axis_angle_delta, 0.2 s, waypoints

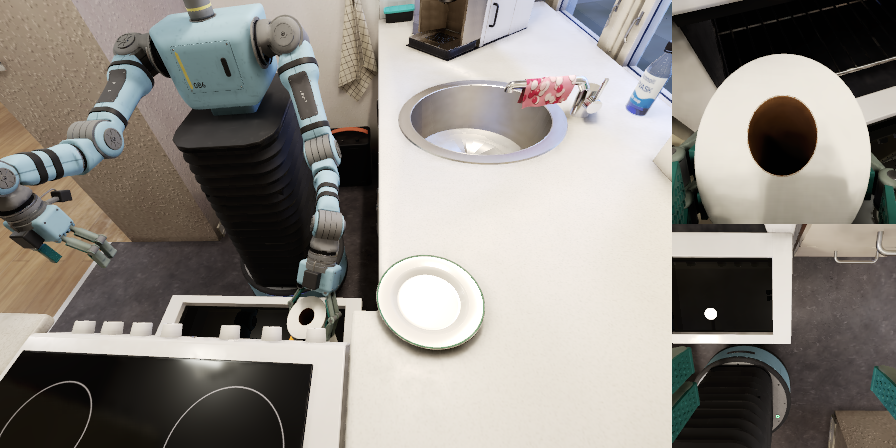R 553 -212 916, 0 0 -100, 0 -100 0, 120. L 612 274 745, 66 -21 -73, -31 -95 0, 81. Camera 914 443 1419, -66 -15 -73, -9 99 -12

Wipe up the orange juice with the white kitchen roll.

right position: 0.0 0.0 0.0
left position: 0.0 -0.7 -0.1; rotation: -0.05 0.10 -0.99 0.5; gripper: 7.5
